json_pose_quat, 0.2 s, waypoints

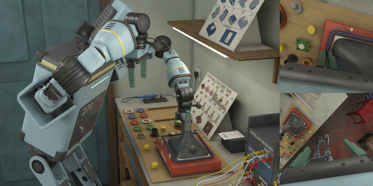R 403 -182 526, 0 0 -100, 0 -100 0, 110. L 473 294 96, -1 2 -100, 53 -85 -3, 9. Base. Camera 844 -1352 926, -33 88 -34, 94 34 -2
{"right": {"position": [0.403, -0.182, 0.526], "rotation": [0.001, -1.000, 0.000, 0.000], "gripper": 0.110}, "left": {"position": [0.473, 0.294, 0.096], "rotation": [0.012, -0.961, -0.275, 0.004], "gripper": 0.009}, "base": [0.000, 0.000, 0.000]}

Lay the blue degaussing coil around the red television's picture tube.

{"left": {"position": [0.473, 0.295, 0.087], "rotation": [0.009, -0.962, -0.274, 0.003], "gripper": 0.000}}
